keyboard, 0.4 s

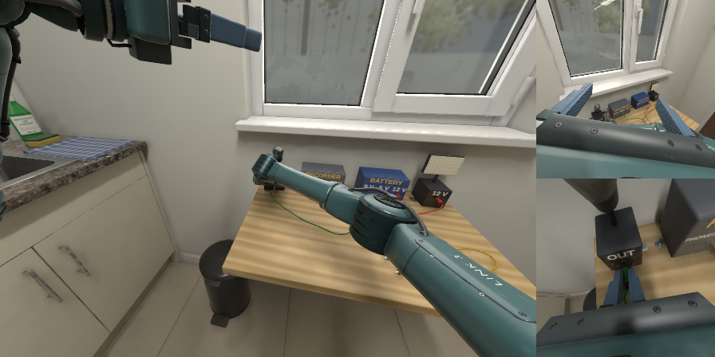R 24 379 610, 15 70 70, 98 0 -21, 11. L -62 -43 325, 69 11 71, 69 18 -70, 110. Base. Camera 426, 0 50 87, 100 0 0

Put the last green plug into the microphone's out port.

R> d3 w9 x11
